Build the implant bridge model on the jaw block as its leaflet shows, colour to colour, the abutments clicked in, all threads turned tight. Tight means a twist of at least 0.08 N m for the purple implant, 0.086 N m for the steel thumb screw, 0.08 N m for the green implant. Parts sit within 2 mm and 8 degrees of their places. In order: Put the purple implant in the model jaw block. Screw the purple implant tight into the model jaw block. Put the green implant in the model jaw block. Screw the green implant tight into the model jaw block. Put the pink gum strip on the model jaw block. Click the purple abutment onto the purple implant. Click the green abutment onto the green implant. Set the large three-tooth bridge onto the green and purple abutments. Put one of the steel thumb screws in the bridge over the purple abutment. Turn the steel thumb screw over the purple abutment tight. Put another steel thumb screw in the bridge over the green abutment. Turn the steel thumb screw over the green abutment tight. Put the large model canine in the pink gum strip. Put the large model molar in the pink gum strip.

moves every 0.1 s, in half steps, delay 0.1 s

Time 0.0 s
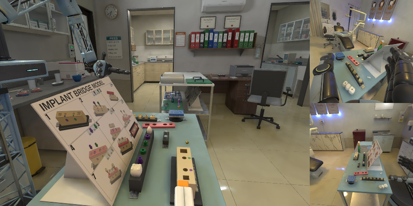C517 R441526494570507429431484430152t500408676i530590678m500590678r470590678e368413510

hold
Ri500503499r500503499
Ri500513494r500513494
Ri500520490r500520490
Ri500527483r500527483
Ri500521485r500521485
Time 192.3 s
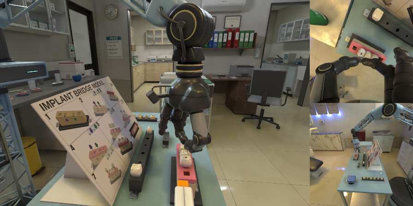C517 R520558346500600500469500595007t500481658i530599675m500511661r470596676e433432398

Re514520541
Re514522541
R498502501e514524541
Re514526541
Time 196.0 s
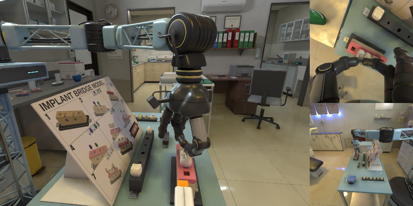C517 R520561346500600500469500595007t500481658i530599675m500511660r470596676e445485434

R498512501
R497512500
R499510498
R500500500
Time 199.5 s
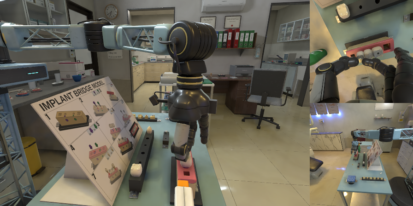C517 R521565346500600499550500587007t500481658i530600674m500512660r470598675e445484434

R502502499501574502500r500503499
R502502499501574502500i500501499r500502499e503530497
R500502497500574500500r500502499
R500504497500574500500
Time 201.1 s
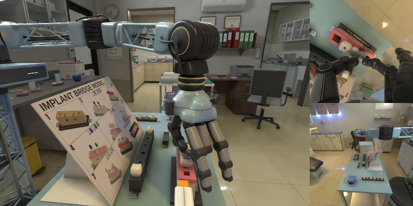C517 R521565345500600500538500407007t500481658i530602672m500512660r470602673e445481431

R496504498500574500500
R496504501500572500500
R496504501500572500500
R496504501500574500500
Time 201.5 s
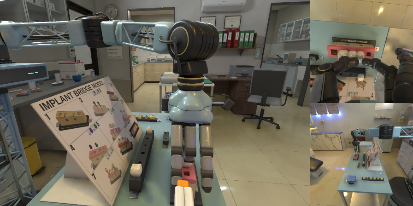C517 R521565345500600500484500401007t500481658i530602672m500512660r470602673e445480431

R497504500500574500500
R498504501500574500500
R497504503500574500500
R497504503500572500500
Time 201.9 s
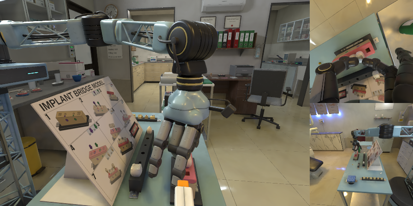C517 R520565345500600500434500425007t500481658i530602672m500512660r470602673e445478431

R497504503500572500500
R498504501500574500500
R500504503500574500500
R498504504500574500500
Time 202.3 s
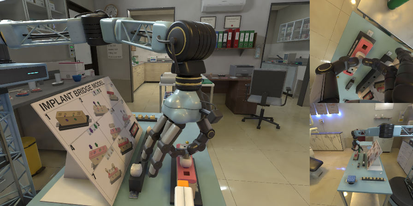C517 R520565345500600500404500471007t500481658i530602672m500512660r470602673e445477431

R498504504500574500500
R500504503500572500500
R500504503501572502500
R501504504501574502500
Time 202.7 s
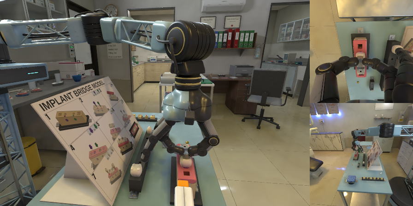C517 R520565345501600500403501525007t500481658i530602672m500512660r470602673e445477432

R501504504500568500500
R500504503500542500500
R501504502
hold
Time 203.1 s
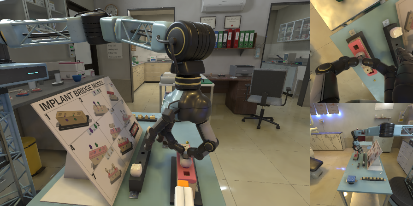C517 R520565346500600500421500561007t500481658i530602672m500512660r470602673e445476432

hold
R500500500500500500500
hold
hold
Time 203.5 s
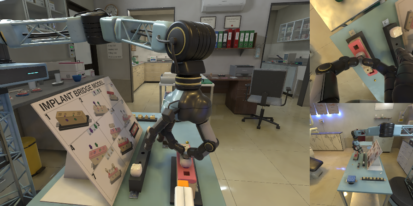C517 R520565346500600500421500562007t500481658i530602672m500512660r470602673e445476432

hold
R501502502500498500500m500496498
R501502502500494500500t500501499m500498499
R501502502500492500500t500499500m500501500
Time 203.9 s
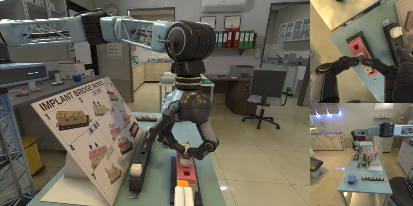C517 R520565346500600500421500561007t500481658i530602672m500512660r470602673e445476432

R501502502500490500500
R500502500500484500500t500499500
R500502500500472500500t500498500m500502500
R499502498500452500500t500497500m500503500e502500496
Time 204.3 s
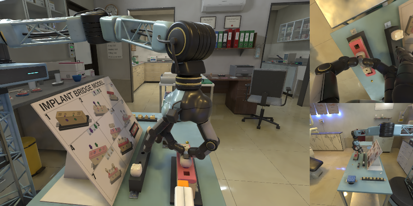C517 R520565346500600500415500552009t500480658i530602672m500513660r470602673e445475432

R499500498498434501500t500495500m500506500
R499500498498426501500t500497500e502496496
R502498499500426500500t500499500i500511494m500504500r500511493
R500502497500426500500t500502500i500514492r500515490e502496493
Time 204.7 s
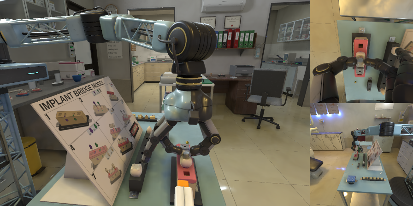C517 R520565346500600500400500506018t500476658i530602672m500518660r470602673e445475431

R500500497500426500500i500514491r500517488
R499500498500426500500i500512491r500513491
R499498498500426500500i500509493r500507495e500494497
R499498498500426500500r500504497
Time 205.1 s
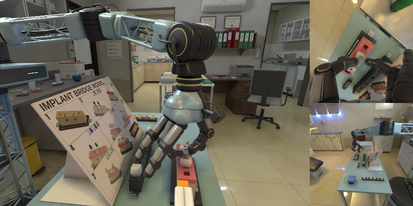C517 R520565345500600500413500451018t500478658i530621661m500519660r470622659e445472430

R503500500500426500500i500502498
R502498499500426500500i500501499e501490492
R499500498500426500500
R500500500500426500500i500503497e500494497
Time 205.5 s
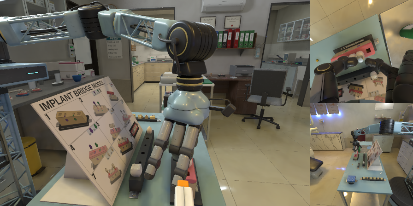C517 R520565345500600500452500412018t500478658i530623659m500519660r470625657e445471429

R501498502500426500500
R501500502500426500500
R503500500500426500500e497490497
R502498499500426500500
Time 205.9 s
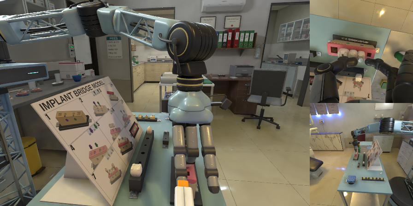C517 R521565345500600500506500400018t500478658i530622659m500519660r470625657e445468428

R500500500500426500500e499492496
R500500500500426500500
R500500500498426501500
R501498502500426500500e499490496
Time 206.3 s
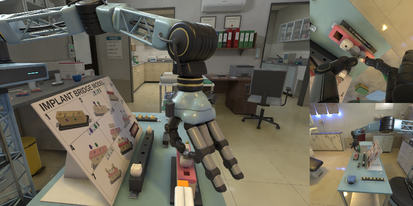C517 R521565345500600500559500419018t500478658i530622659m500519660r470625657e444466427

R500498500500426500500
R500500500500426500500
R500500500500426500500e498488494
R501500502500426500500
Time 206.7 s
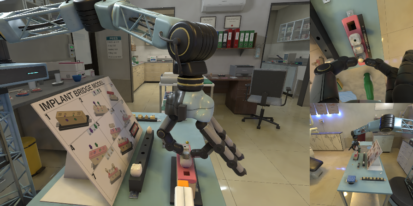C517 R521565345500600500593500463018t500478658i530622659m500519660r470625657e444463425

R501500502498426501500
R500498500498426501500e498488494
R498500501500426500500
R500500503500426500500e498486494
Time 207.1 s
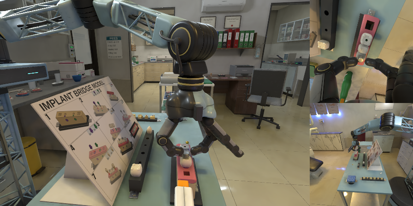C517 R521565346500600500598500518018t500478658i530622659m500519660r470625657e443460424

R500498500500426500500
R497500500500426500500e499488490
R497500500500426500500
R498500501500426500500
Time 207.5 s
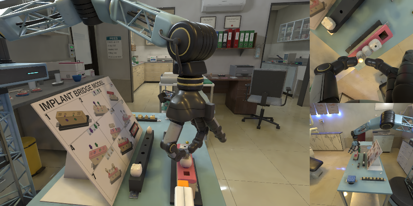C517 R521566346500600500573500568018t500478658i530622659m500519660r470625657e443457422

R500496500500426500500e497486490
R498498501498426501500
R498500501498426501500
R500500500500426500500e495484488
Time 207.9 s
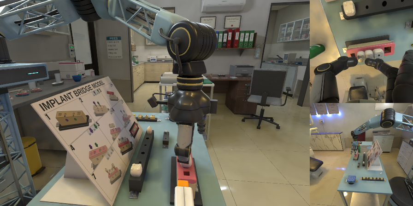C517 R521565346500600500526500597018t500478658i530622659m500519660r470625657e442454420

R497500497500430500500
R498500501500456500500
hold
hold
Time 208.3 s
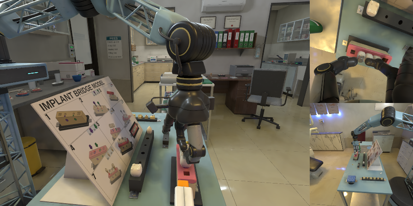C517 R520565346500600500485500599018t500478658i530622659m500519660r470625657e441450417

hold
hold
R499500498e506520516
Re508532528
Re510540531
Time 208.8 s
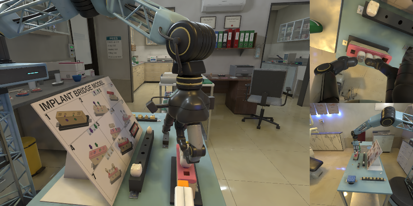C517 R520565346500600500486500599018t500478658i530622659m500519660r470625657e442452419

R500500500e511542528
Re508544530
Re508544525
Re507544523
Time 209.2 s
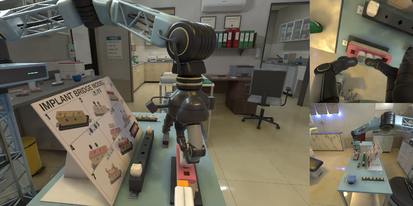C517 R520565346500600500486500599018t500478658i530622659m500519660r470624657e443461425

Re507552523
Re505552522
Re504548517
Re503548513
